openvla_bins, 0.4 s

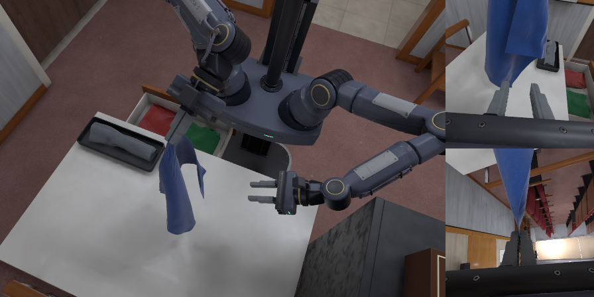R -105 -23 669, -53 83 18, 79 56 -26, 2. L 88 123 905, -91 3 41, 18 -87 46, 31. Base. Camera 1940, 5 -47 -88

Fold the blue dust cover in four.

127 126 129 130 111 98 0 123 128 127 128 130 140 72 128 128 128
